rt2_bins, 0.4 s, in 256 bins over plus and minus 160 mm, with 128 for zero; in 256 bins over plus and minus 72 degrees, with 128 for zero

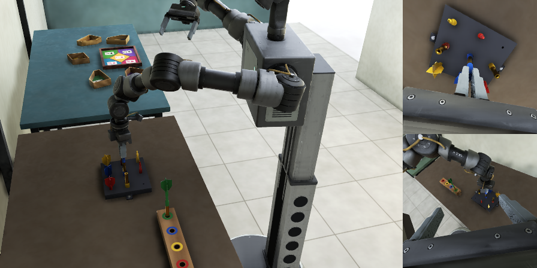R 402 -133 534, 39 69 -61, 87 -49 -1, 110. L 620 69 127, 0 0 -100, -39 92 0, 7. Base. Camera 452 1421 1077, -8 -84 -54, -100 9 2

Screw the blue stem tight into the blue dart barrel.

0 128 128 128 128 128 128 0 127 128 129 128 128 128 209 128 128 128
